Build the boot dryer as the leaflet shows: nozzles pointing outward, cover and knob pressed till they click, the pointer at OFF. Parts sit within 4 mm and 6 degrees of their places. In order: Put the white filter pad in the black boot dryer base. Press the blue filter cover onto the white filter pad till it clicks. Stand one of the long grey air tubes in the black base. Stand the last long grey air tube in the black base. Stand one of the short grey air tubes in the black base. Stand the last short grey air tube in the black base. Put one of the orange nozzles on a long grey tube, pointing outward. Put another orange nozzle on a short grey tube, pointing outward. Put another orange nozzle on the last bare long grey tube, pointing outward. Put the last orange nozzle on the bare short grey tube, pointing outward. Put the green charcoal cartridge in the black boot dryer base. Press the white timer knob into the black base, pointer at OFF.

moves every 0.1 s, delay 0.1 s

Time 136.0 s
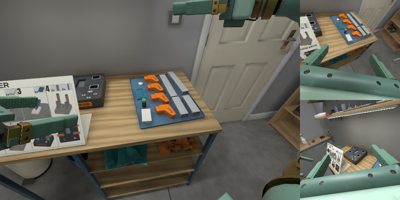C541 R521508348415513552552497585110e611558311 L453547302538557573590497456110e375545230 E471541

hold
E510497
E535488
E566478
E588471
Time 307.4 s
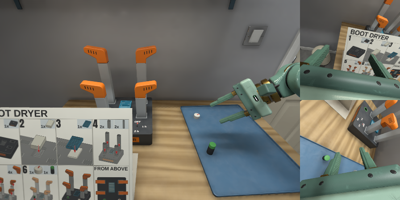C534 R557573343428568518457438565050e628563273 L385551297507553584600500491106e372542182 E490534

R518524494465519508500
R518526494466519507500
R517529493468517505500
R509530494476512503500
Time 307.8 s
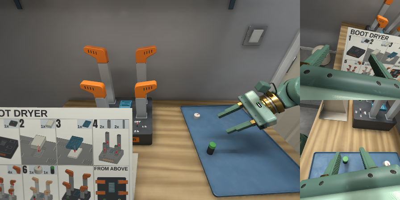C534 R565584340423563505488478597050e631560269 L385551297507553584600500491106e372542182 E490534

R498529497488506501500
R493521499
R495509500500500500500
hold
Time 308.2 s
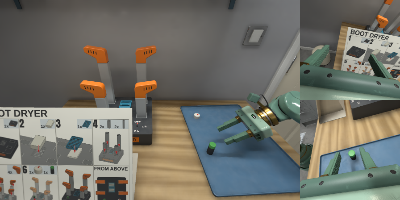C534 R566596339421561500500501600050e630563269 L385551297507553584600500491106e372542182 E490534

hold
hold
hold
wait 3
R496509499
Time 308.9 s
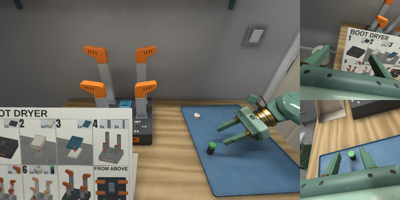C534 R565596339421561500500500600050e630563269 L385551297507553584600500491106e372542182 E490534

R492518498
R490521499
R491519499
R492516499
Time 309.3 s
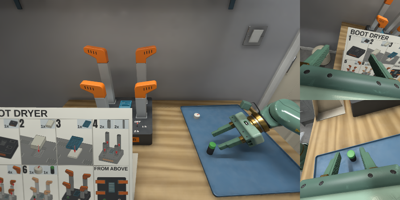C534 R562603338421561500500500600050e629566270 L385551297507553584600500491106e372542182 E490534

R495511500
R497505500
hold
hold
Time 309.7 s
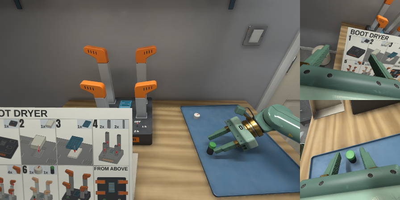C534 R560607338421561500500500600050e627569270 L385551297507553584600500491106e372542182 E490534

hold
R501500500501500500460
R500500500501500500460
R500500500500500500467
hold
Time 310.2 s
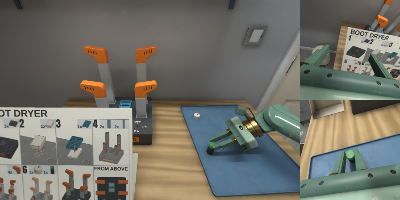C534 R560607338421561500500499600022e627569270 L385551297507553584600500491106e372542182 E490534

hold
hold
R500485500
R500468500
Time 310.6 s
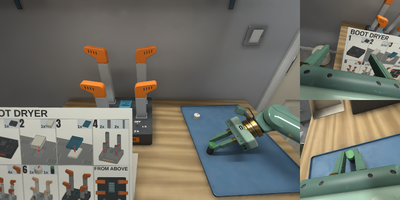C534 R560607338421561500500500600022e627569270 L385551297507553584600500491106e372542182 E490534

R499454500500501500500
R498446501
R497441501500501500500
R493440502
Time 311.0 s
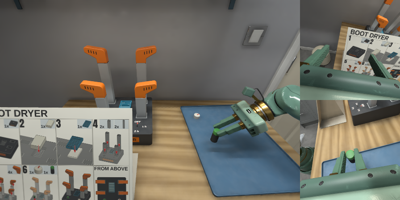C534 R560586339421562501502500600022e630562271 L385551297507553584600500491106e372542182 E490534

R480445504
R465453507500501501500
R453465510e474507537
R446474511500502500500e469507539
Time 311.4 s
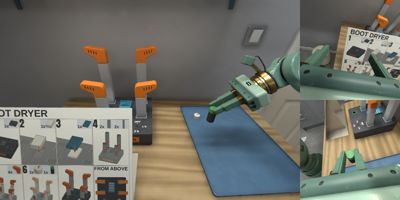C534 R549564341421562503503500600022e626558280 L385551297507553584600500491106e372542182 E490534

R443482511e468501537
R441488511500502501500e473487532
R441492512500502501500e476476528
R440495512501503501500e475470526
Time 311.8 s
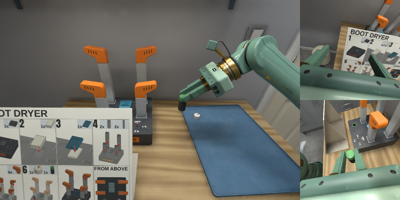C534 R523557346422562503505501600022e613557296 L385551297507553584600500491106e372542182 E490534

R440498511e472471524
R440500511501502501500e466473524
R440501511500503500500e461475522
R439502511e456477520
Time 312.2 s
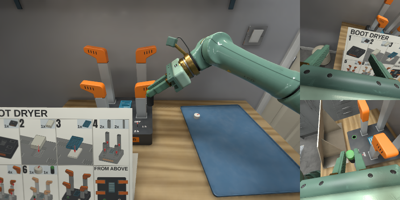C534 R497556351422562505507500600022e599544307 L385551297507553584600500491106e372542182 E490534

R440504511501502501500e454482517
R441506511501503501500e449489515
R441509512e446496511
R442513510501502501500
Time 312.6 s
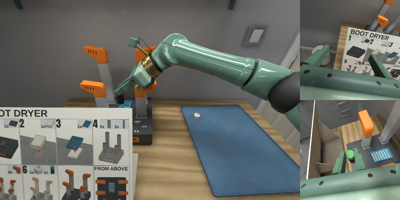C534 R471558356422562507510501600022e578536315 L385551297507553584600500491106e372542182 E490534

R451525508501502501500
R463538506501502501500
R481545504
R496547502
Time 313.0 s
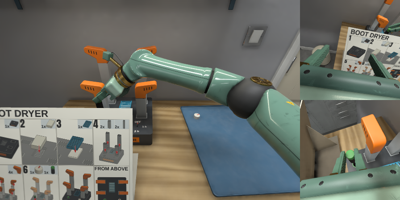C534 R451570359422562509511500599022e558541318 L385551297507553584600500491106e373542182 E490534

R502542500500501500500
R502533500
R501518500
hold
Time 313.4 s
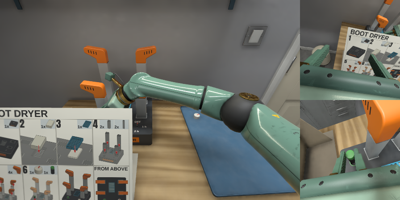C534 R451586360422562510512500599022e556551317 L385551297507553584600500491106e372542182 E490534

R501500499
hold
hold
R501502500
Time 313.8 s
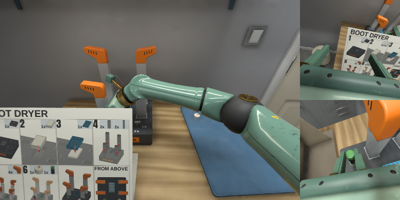C534 R451587359422562510512500599022e556552317 L385551297507553584600500491106e372542182 E490534

R502504499500500501500
R502504499
R501504499
hold
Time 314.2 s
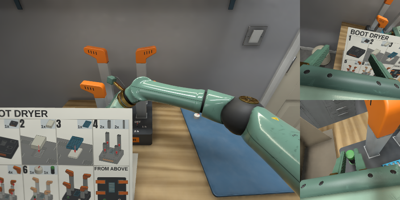C534 R452589359422561510512500599022e557553317 L385551297507553584600500491106e372542182 E490534

hold
hold
R500500500
R499501500
R499502500
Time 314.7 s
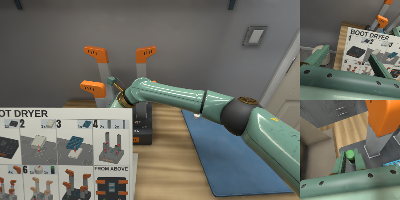C534 R452589359422561510512500599022e557553317 L385551297507553584600500491106e372542182 E490534

R500503500
R500505500
R500505499
R501505499
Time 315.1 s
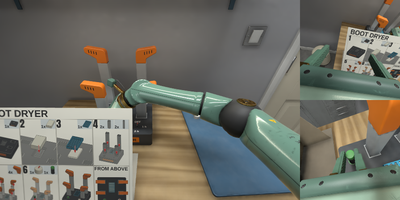C534 R451591360422561510512500599022e556555316 L385551297507553584600500491106e372542182 E490534

R501506499500500499500
R500506500
R500505500
R500505500
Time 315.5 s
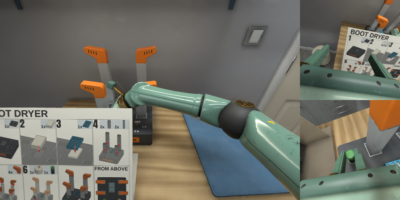C534 R451594359422562510512500599022e556556316 L385551297507553584600500491106e373542182 E490534

R500505500
R500505500
R500504499
R500505499
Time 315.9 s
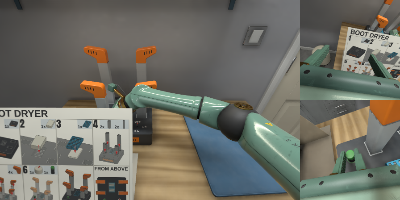C534 R451596360422562510512500599022e556557316 L385551297507553584600500491106e372542182 E490534

R500505499
R500505500
R500505500
R500505499
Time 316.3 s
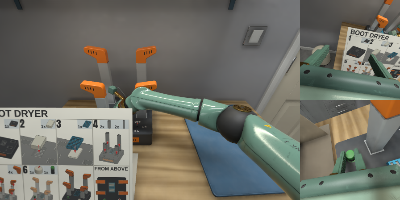C534 R451599360422562510512500599022e555559316 L385551297507553584600500491106e372542182 E490534

R500505499
R500506499
R500509499
R500511500
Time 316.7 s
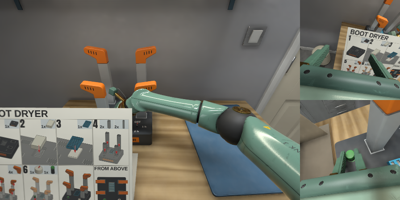C534 R451600360421561510513500599022e555560316 L385551297507553584600500491106e372542182 E490534

R500500500500500500500
R500500500500500499500
hold
hold
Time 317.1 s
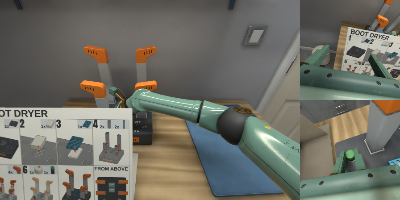C534 R451599359421561510513500599022e556560315 L385551297507553584600500491106e372542182 E490534

hold
R500500500500500500520
hold
hold
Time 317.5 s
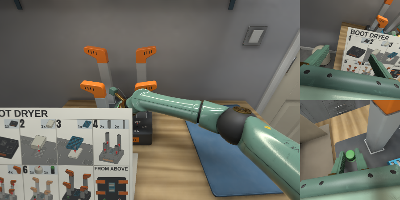C534 R452600360422561510513500599041e556560315 L385551297507553584600500491106e372542182 E490534

hold
R500493500
R500479500
R504467500506497498500
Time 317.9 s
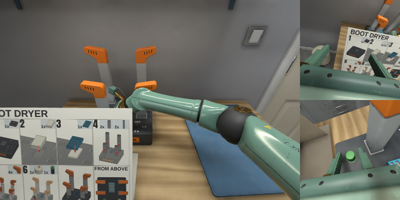C534 R451598360422561510513500599042e556559315 L385551297507553584600500491106e372542182 E490534

R512463501518491493500
R518464502527485489514
R520466503530482487500
R520470502530481486500
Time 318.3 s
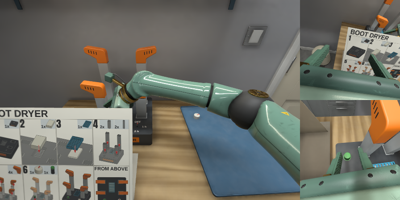C534 R457582360427566517495470595055e560549317 L385551297507553584600500491106e372542182 E490534

R521471502530480484500
R521472502530480483500
R520473502529479483500
R521474503529478481500e510476497
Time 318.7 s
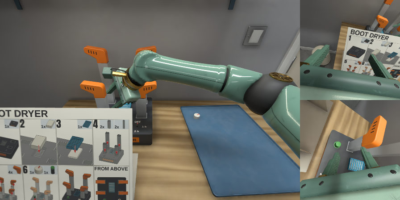C534 R466570361437572529459438567056e566538317 L385551297507553584600500491106e372542182 E490534

R521475502528478481500e508476497
R522475503526477480500
R523476503525477479500
R524477503524477478500
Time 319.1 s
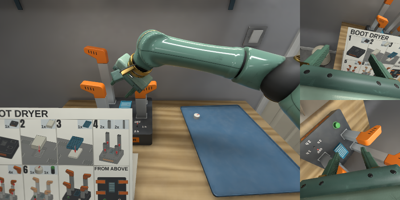C534 R475559363447575540425437519056e571529316 L385551297507553584600500491106e372542182 E490534

R525478503524477477500
R525480504523477476500
R527482505521476475500
R528485505520476475500
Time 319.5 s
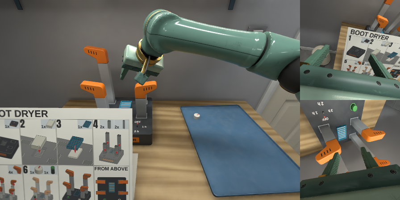C534 R486550364459576550409470471056e576523314 L385551297507553584600500491106e372542182 E490534

R529487506519476474500
R530490506518477472500
R530493506517477471500
R531495507515476471500
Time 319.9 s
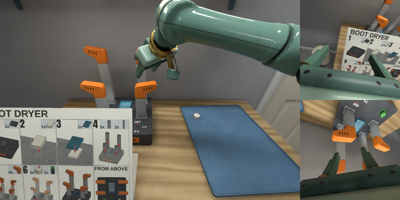C534 R499545367470575559424518438056e582520312 L385551297507553584600500491106e372542182 E490534

R531498508513477471500
R531501508513477470500
R531504508512477469500
R531508508510477468500
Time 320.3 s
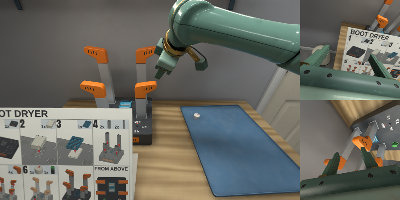C534 R513545370482573566466558426056e588520310 L385551297507553584600500491106e372542182 E490534

R532511509508477468500e514504495
R532514509507477468500
R531517508506477468500
R531522509505478468500
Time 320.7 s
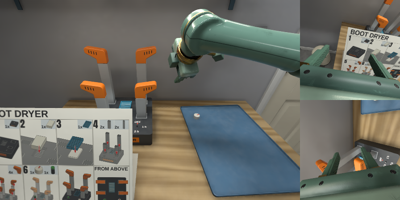C534 R526550374493571570525569432056e595523308 L385551297507553584600500491106e372542182 E490534

R531525509503479470500
R532530509502480471500
R532535509501481472500
R532539509501482474500
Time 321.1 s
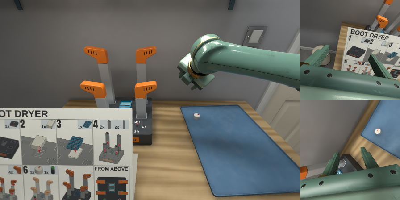C534 R540562379503569572571549450056e601530305 L385551297507553584600500491106e372542182 E490534

R531544509500483477500
R530546508499484479500
R530549508499486481500e511517493
R527548509499488483500e507515495
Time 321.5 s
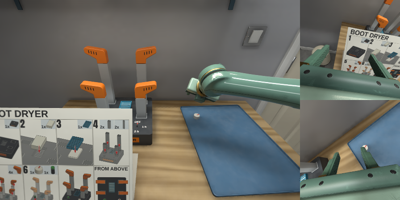C534 R554582383509568573594520471056e608539302 L385551297507553584600500491106e372542182 E490534

R524544509499489485500e505515496
R519540508499491489500e502513498
R511533509500496495500
R504523509
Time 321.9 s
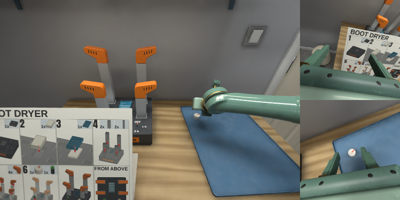C534 R563600387512567573599500484056e610545300 L385551297507553584600500491106e372542182 E490534

R500510505500500500500
hold
hold
hold
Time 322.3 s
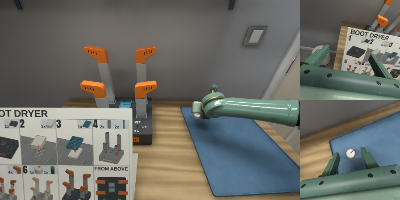C534 R563605389512567573599500485056e608547302 L385551297507553584600500491106e372542182 E490534

R498506502500503500500
R497514504501506500500
R499520507501505500500
R501522508500503500500
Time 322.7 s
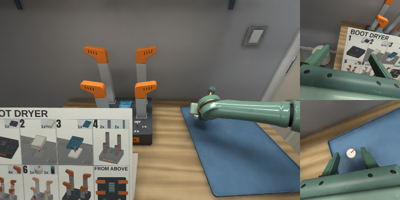C534 R563609390515567573598500479056e606549303 L385551297507553584600500491106e373542182 E490534

R502519507500502500500
R502513505
R501506503
hold
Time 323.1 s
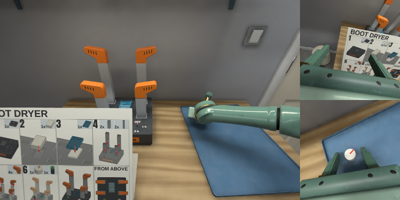C534 R563616393517567573597500477056e602553305 L385551297507553584600500491106e372542182 E490534

hold
R500500499500500500460
R500500499500500500460
R500500500500500500460
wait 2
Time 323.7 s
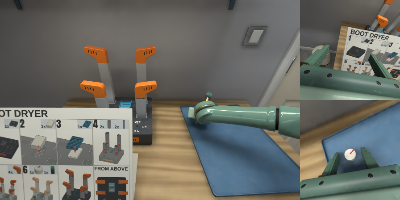C534 R563617393517567573597500477056e601554305 L385551297507553584600500491106e372542182 E490534

hold
R500499499500500500471
hold
hold
hold
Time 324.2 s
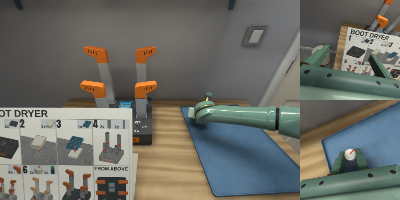C534 R563617393517567573597500477029e601554305 L385551297507553584600500491106e372542182 E490534

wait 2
R500485500
R499469499500499500500
R491460491500496500500
R480459483500491500500
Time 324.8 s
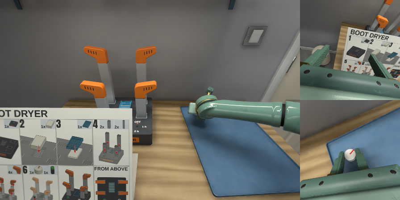C534 R563608392516566573598500479029e603551305 L385551297507553584600500491106e372542182 E490534

R468465474500486500500
R460474466500482500500e511486493
R456481462499478501500
R454484462499476501500
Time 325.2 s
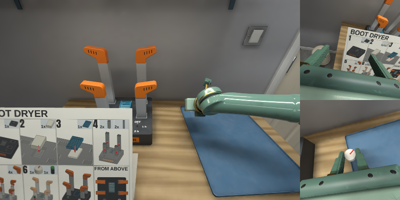C534 R548594380499566575600500501029e608544302 L385551297507553584600500491106e372542182 E490534

R452487465500475500500
R449489467500474500500
R445491471499474501500
R442493477499475501500
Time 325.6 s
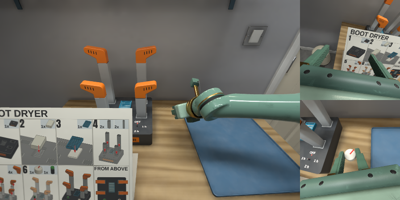C534 R527589366472567569593499537029e609541301 L385551297507553584600500491106e372542182 E490534

R440497484500475501500e474495517
R439501491500477501500
R443503496500481501500
R449505499500485501500
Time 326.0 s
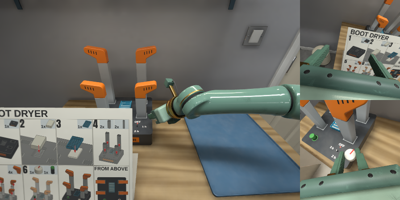C534 R502588360451567556575500566029e599540308 L385551297507553584600500491106e372542182 E490534

R463510500500490500500
R477513499500494500500
R489510499
hold
